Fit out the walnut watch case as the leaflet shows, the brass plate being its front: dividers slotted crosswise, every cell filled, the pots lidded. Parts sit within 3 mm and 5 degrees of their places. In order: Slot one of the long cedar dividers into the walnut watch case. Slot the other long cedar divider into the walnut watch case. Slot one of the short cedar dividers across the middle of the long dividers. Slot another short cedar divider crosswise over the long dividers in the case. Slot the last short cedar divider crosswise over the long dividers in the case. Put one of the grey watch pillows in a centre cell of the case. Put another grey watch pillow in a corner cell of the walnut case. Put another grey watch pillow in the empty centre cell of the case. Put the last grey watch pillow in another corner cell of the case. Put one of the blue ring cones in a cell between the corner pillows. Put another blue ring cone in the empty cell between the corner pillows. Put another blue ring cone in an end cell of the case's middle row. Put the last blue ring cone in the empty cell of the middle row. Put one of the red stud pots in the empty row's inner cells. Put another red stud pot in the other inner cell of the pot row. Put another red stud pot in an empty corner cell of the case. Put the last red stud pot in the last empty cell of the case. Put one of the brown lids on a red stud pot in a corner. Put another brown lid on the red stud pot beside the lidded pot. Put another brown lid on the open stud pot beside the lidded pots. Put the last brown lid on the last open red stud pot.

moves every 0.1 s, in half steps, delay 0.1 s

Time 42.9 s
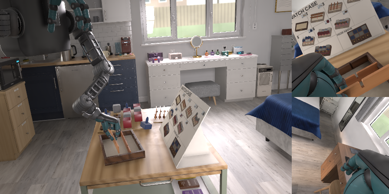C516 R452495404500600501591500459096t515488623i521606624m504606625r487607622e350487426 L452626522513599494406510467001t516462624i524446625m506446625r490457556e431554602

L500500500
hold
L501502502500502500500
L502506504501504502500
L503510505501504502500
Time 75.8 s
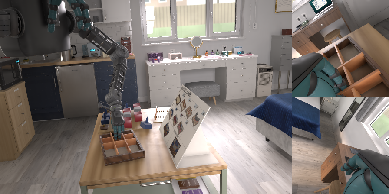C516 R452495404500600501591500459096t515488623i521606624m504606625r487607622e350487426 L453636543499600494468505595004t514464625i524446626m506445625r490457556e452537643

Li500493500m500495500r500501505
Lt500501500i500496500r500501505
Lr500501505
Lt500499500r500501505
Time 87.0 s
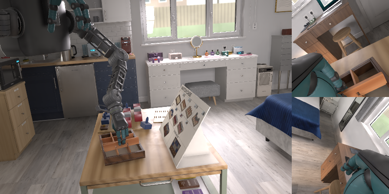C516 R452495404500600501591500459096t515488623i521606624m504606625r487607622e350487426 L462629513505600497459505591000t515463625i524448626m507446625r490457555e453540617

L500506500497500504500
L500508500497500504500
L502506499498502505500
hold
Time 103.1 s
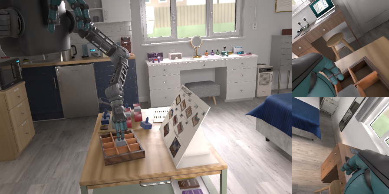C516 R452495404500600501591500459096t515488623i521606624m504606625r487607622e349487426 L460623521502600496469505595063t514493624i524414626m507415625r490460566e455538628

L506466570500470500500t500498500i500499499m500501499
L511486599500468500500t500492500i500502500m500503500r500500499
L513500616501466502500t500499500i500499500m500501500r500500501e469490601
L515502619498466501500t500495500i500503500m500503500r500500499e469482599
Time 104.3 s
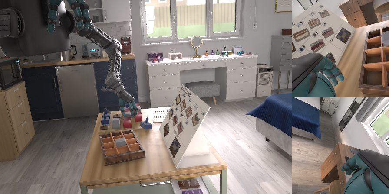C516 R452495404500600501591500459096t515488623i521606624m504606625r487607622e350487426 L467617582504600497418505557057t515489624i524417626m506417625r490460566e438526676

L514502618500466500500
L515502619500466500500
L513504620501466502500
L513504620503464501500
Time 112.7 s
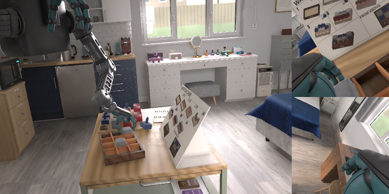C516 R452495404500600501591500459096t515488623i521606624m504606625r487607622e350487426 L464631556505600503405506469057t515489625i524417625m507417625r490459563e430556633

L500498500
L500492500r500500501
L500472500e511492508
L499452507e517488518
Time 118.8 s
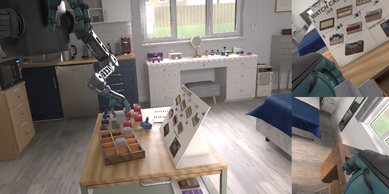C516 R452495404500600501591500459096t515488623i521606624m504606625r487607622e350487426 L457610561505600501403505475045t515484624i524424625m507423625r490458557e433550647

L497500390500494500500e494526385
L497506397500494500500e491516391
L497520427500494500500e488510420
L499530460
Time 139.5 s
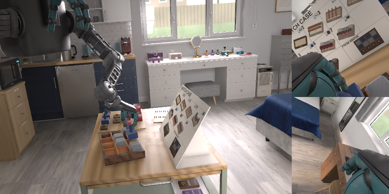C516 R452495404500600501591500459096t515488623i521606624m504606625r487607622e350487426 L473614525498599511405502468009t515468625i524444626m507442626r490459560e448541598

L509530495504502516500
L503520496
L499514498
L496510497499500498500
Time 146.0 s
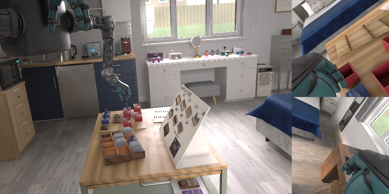C516 R452495404500600501591500459096t515488623i521606624m504606625r487607622e349487426 L453618668500600500401500490021t515471625i524435625m507435625r490460566e428486695

hold
hold
L514508488500502500500
L525516479
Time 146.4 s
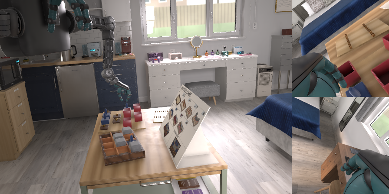C516 R452495404500600501591500459096t515488623i521606624m504606625r487607622e350487426 L452619669500600500401500490021t515471625i524435625m507435625r490460566e429487695

L524526480498502501500
L510532490
L502536499
L500534500
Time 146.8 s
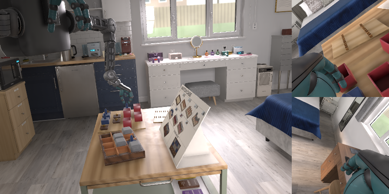C516 R452495404500600501591500459096t515488623i521606624m504606625r487607622e350487426 L456624666500600500400500491021t515471625i524435625m507435625r490460566e430492694

L500522500
hold
hold
hold
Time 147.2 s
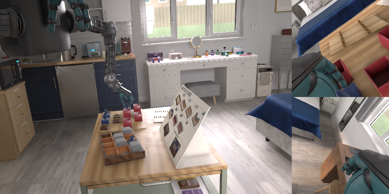C516 R452495404500600501591500459096t515488623i521606624m504606625r487607622e350487426 L456628666500600500400500491021t515471625i524435625m507435625r490460566e431496693

Lt500494500i499505500m500506500
hold
Lt500494500i500506500m500506500
Li500506500m500506500
Lt500499500i500506500m500501500
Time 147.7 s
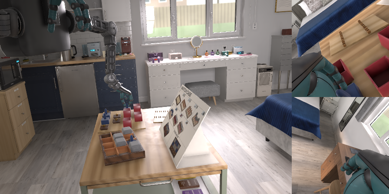C516 R452495404500600501591500459096t515488623i521606624m504606625r487607622e350487426 L456628666500600500400500491012t515467625i524440626m507440626r490460566e431496693

Lt500499499i500506500
Lt500494498i500502499m499504498
Lt500490497i499502498m499506498r500500498
L500486500t501491498i499501499r500500497
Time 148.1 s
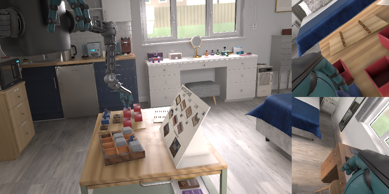C516 R452495404500600501591500459096t515488623i521606624m504606625r487607622e350487426 L456628666500600500400500491010t515468625i524444626m506442626r490460566e431496693

L500462500m500504498
L501434497502500499500m500504498r500500497
L502410487503498501500t500493498i499504498r500499498
L505410463503496501500
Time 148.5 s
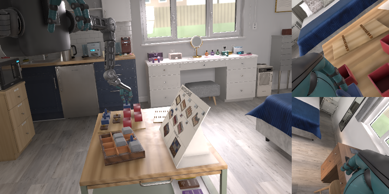C516 R452495404500600501591500459096t515488623i521606624m504606625r487607622e350487426 L456619665500600501400500491009t516466625i524443626m506442626r490460562e430490694

L509432429503494501500m500505498r500499499
L510462401501494502500t500492498i500503499r500500499
L513484386501494502500t500491498r500500498
L513494386503496501500
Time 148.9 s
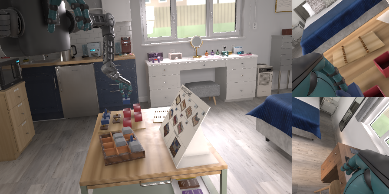C516 R452495404500600501591500459096t515488623i521606624m504606625r487607622e349487426 L458607650499600502401499487009t515467625i524443625m507442626r490459561e428482695

L514498383503496501500
L514498383503496501500
L513498386503496501500e542586457
L513496386504496498500
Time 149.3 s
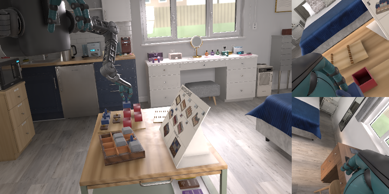C516 R452495404500600501591500459096t515488623i521606624m504606625r487607622e350487426 L460607627498600504401499483009t515466625i524443625m507442626r490459559e434498691

L515496385504496498500
L512498384503494501500
L513498386503494501500
L513498386503496501500e538578411
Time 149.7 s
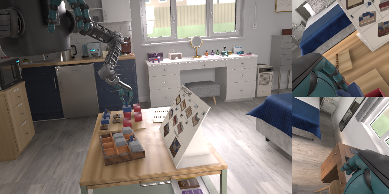C516 R452495404500600501591500459096t515488623i521606624m504606625r487607622e350487426 L462606604498600506402499479009t515466625i524443625m507442626r490459559e442515679

L513498386503496501500e536570403
L514496383504496498500e532564396
L514496383504494498500e524558394
L512498384e520550389
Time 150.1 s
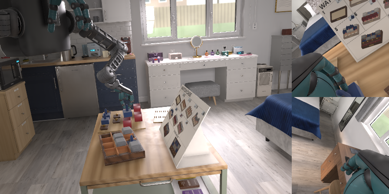C516 R452495404500600501591500459096t515488623i521606624m504606625r487607622e350487426 L465606581497600508403499475009t515466625i524443625m507442626r490459559e449530660

L513498386503496501500e515540389
L513496386503496501500e511534387
L513496386502494499500e505526383
L512504393502494499500e499520389
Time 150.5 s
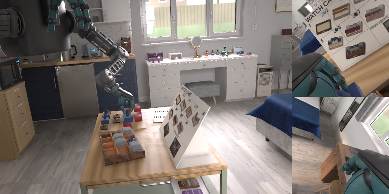C516 R452495404500600501591500459096t515488623i521606624m504606625r487607622e350487426 L467606557496599510404499472009t515466625i524443625m507442626r490459559e452539637

L512516405502494499500e493514399
L508532432
L504540461500498500500
L502536487500498500500
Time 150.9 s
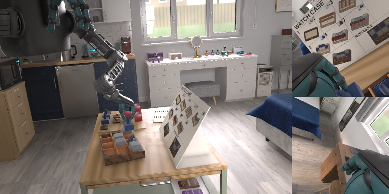C516 R452495404500600501591500459096t515488623i521606624m504606625r487607622e350487426 L469610540495599511405499468009t515466625i524443625m507442626r490459559e451542617

L501520497
hold
L500500500
hold
L500502500
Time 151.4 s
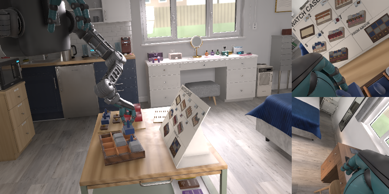C516 R452495404500600501591500459096t515488623i521606624m504606625r487607622e350487426 L469614540495599511405499468009t515466625i524443625m507442626r490459559e449544614

L501514497503502501500
L503528496507502501500
L501528497505502502500
L500520500
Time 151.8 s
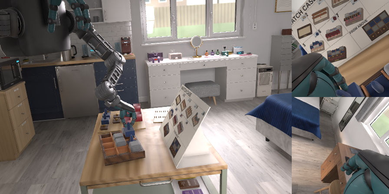C516 R452495404500600501591500459096t515488623i521606624m504606625r487607622e350487426 L469618539495599514405499468009t515466625i524443625m507442626r490459559e449544612

L499512498
L497508495
L496514500492500498500
L496520509484500495500
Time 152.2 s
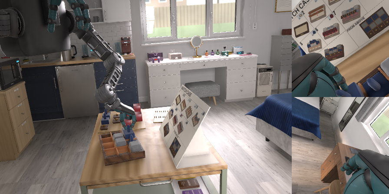C516 R452495404500600501591500459096t515488623i521606624m504606625r487607622e350487426 L469620539494599513405499469009t515466625i524443625m507442626r490459559e447545611

L496518514486500496500
hold
hold
hold
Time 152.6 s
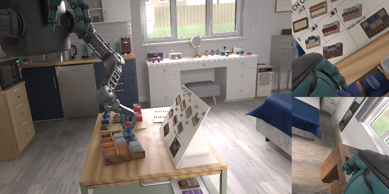C516 R452495404500600501591500459096t515488623i521606624m504606625r487607622e350487426 L468623540497600506405499469009t515466625i524443625m507442626r490459559e447546615

hold
L501510502497500499500
L501520502
L500526504497500499500e498502501
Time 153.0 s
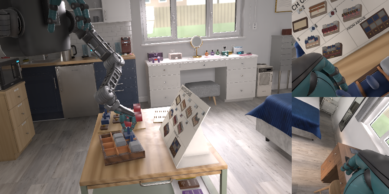C516 R452495404500600501591500459096t515488623i521606624m504606625r487607622e350487426 L468624540497600505405499469009t515466625i524443625m507442626r490459559e446546615

L500524500e498500496
L502516499
L500508500
hold
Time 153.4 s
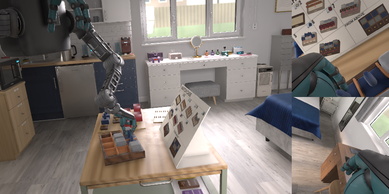C516 R452495404500600501591500459096t515488623i521606624m504606625r487607622e350487426 L468628540498600504405499469009t515466625i524443625m507442626r490459559e446547615

hold
L500500500
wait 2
Lt500496499i499502500m500503499
Lt501500500i500501500m500501500
Lt500502500i500498500m500498500
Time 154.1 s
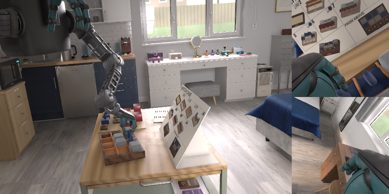C516 R452495404500600501591500459096t515488623i521606624m504606625r487607622e350487426 L468629541498600504405499469009t515467625i524443626m507441626r490459559e446547615

Lt500504500i500495500m500496500
Lt500506499i500492499m500492499r500500502
Lt500504499i500493500m500494499r500501504
Lt500502499i500496500m500497499r500501505
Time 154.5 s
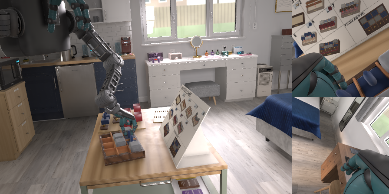C516 R452495404500600501591500459096t515488623i521606624m504606625r487607622e350487426 L468629540498600504405499469020t515472625i524437625m507436626r490459560e446547615

Lt500499500r500501504
Lr500500503
hold
hold
L500498500
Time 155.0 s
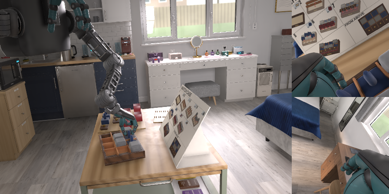C516 R452495404500600501591500459096t515488623i521606624m504606625r487607622e350487426 L468629540498600504405499469022t516472625i524435625m507434625r490460566e446547615

L500484500
L500460500
L491442516500502500500
L477438542498506501500
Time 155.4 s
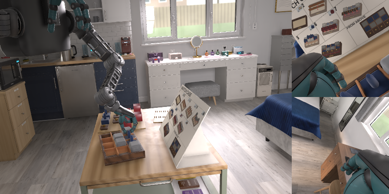C516 R452495404500600501591500459096t515488623i521606624m504606625r487607622e350487426 L468623540498600504405499469022t516471625i524435625m507434625r490460566e446546616

L461454571498508501500e515484583
L449478591500508500500e505486593
L443496599500508500500e495486596
L440502603500508500500e487484598
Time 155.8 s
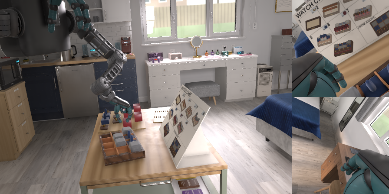C516 R452495404500600501591500459096t515488623i521606624m504606625r487607622e350487426 L461615555498600503403499474022t516471625i524435625m507434625r490460566e449544631

L442502602498508501500e485478594
L443502601498508501500e483474594
L443500601498508501500e481468590
L443500601500508500500e478464585
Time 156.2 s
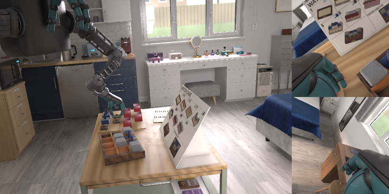C516 R452495404500600501591500459096t515488623i521606624m504606625r487607622e350487426 L449615575499600502402499480022t516471625i524435625m507434625r490460566e446539650

L443500599500508500500e476460581
L443500599500508500500e474456578
L443500601498506501500e473450576
L443500601498506501500e471446573
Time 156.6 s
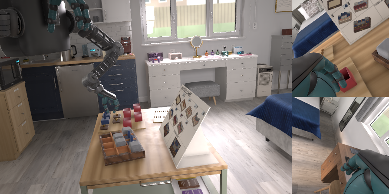C516 R452495404500600501591500459096t515488623i521606624m504606625r487607622e349487426 L438615596500600502401500486022t516471625i524435625m507434625r490460566e442531667

L444500599498508501500e470446566
L444500599498508501500e471444559
L453508585500506500500
L467522557499506498500
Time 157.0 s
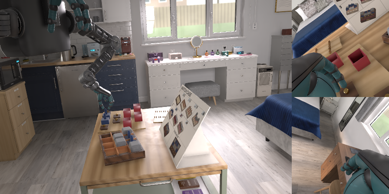C516 R452495404500600501591500459096t515488623i521606624m504606625r487607622e350487426 L427615616499600501400499492022t516471625i524435625m507434625r490460566e436520681

L485526526
L494516510500502500500
hold
hold
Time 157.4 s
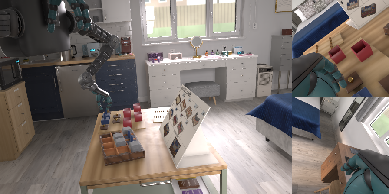C516 R452495404500600501591500459096t515488623i521606624m504606625r487607622e350487426 L424618621500600500400500494022t516471625i524435625m507434625r490460566e434518684

hold
L499508485500496500500
L499518473500492500500
L497528474
L500532487
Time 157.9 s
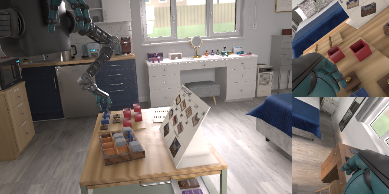C516 R452495404500600501591500459096t515488623i521606624m504606625r487607622e350487426 L423620619500600500400500492022t516471625i524435625m507434625r490460566e434521682

L499534498
L500532500
L500520500
hold
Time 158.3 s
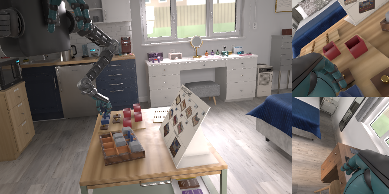C516 R452495404500600501591500459096t515488623i521606624m504606625r487607622e350487426 L423627617500600501400500490022t516471625i524435625m507434625r490460566e433526679

hold
L500500500
hold
Lt499495500i499505500m500505500
hold
Lt500495500i500505500
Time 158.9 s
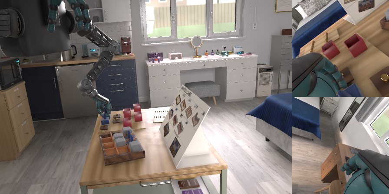C516 R452495404500600501591500459096t515488623i521606624m504606625r487607622e350487426 L423628617500600501400500490018t515469625i524437625m507436625r490460566e433527678

Lt500495500i500505500m499505500
Lt500495500i500505500m499505500
Lt500500499i500505500m499500500
Lt500497499i500501499m500501499
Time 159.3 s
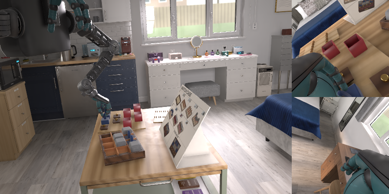C516 R452495404500600501591500459096t515488623i521606624m504606625r487607622e350487426 L423628617500600500400500490010t515466625i524442626m506440626r490460566e433527678

Lt501492498i499502499m500503499r500500499
L500488500m500504499r500500497
L500462500t501493498m500503499
L503432494499498498500t500495498r500500497e509468516
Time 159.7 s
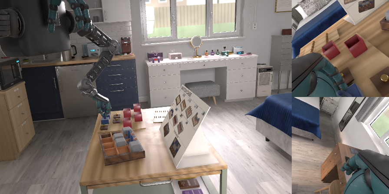C516 R452495404500600501591500459096t515488623i521606624m504606625r487607622e350487426 L423626617500600500400500490009t515465625i524442626m506440626r490460564e433526679

L509408484501494497500i500503499r500499498
L518408458501492497500t500495499r500499498
L526430431503490496500t500494499m500504499
L535458406502490495500r500500499
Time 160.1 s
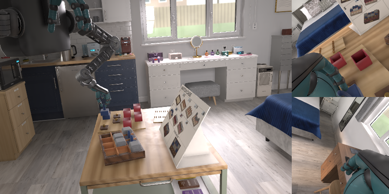C516 R452495404500600501591500459096t515488623i521606624m504606625r487607622e350487426 L426609612501600501401501486009t515465625i524442625m506440626r490459561e435521681

L540480394502492495500t501493498i499503499m500504498r500500499e528570421
L543492390503492496500r500500498e528570410
L544496392503492496500e525564404
L543496390503492496500
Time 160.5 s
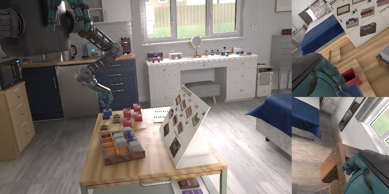C516 R452495404500600501591500459096t515488623i521606624m504606625r487607622e350487426 L434605591504600502402504480009t515465625i524442625m506441625r490459560e440533667

L543496390502492495500
L543494390502494495500
L543494390502494495500e512534396
L539502397501492497500e511526399
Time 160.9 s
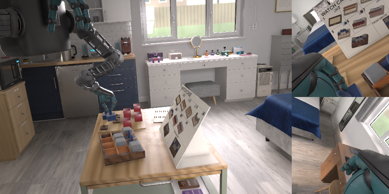C516 R452495404500600501591500459096t515488623i521606624m504606625r487607622e350487426 L442605569507600504404507475009t515465625i524442625m506441625r490459559e442544647

L536514407500492496500
L526530431500494496500
L515540460501494497500
L505536484
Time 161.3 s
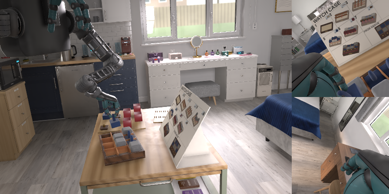C516 R452495404500600501591500459096t515488623i521606624m504606625r487607622e350487426 L448609552509599505405510470009t515465625i524442625m506441625r490459559e443549629

L501520497
L501506502499500498500
L501500502
hold
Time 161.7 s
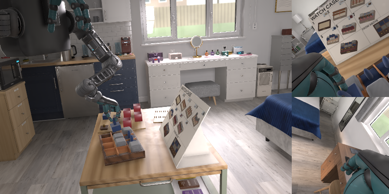C516 R452495404500600501591500459096t515488623i521606624m504606625r487607622e350487426 L449613551509599506406510468009t515465625i524442625m506441625r490459559e441550626

L500502500
L500516500497504499500
L498530501496506497500
L498532501
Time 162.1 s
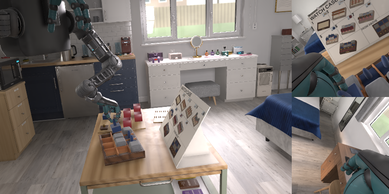C516 R452495404500600501591500459096t515488623i521606624m504606625r487607622e350487426 L449614551510599505405510470009t515465625i524442625m506441625r490459559e441551627

L497522499e500500496
L497510495
L500506496499500503500
L505514497497500511500
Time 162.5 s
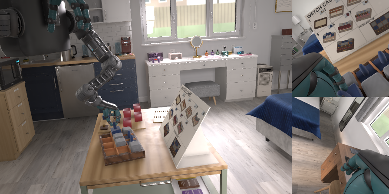C516 R452495404500600501591500459096t515488623i521606624m504606625r487607622e350487426 L448619551510599504405511470009t515465625i524442625m506441625r490459559e440551626

L513520502493500517500
L512516505494500515500
hold
hold
